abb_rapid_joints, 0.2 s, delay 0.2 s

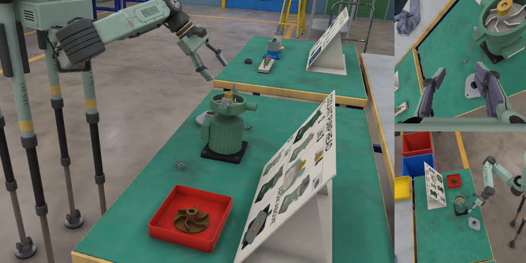R joints 36 108 -68 132 -101 80 119, 626 268 219, 57 33 -75, -13 -87 -48, 64. Torso joints 581. Base. Camera 1318 -735 585, -54 71 -44, 79 62 3
MoveAbsJ [35.6,107.7,-67.6,131.7,-101.2,80.4,119.4], vmax, fine, tool0;
g_MoveTo 63.9;
Set_torso [581.0];
Set_base [0.0,0.0,0.0];

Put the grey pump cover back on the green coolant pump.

MoveAbsJ [33.5,107.0,-79.1,138.7,-111.3,71.7,90.0], vmax, fine, tool0;
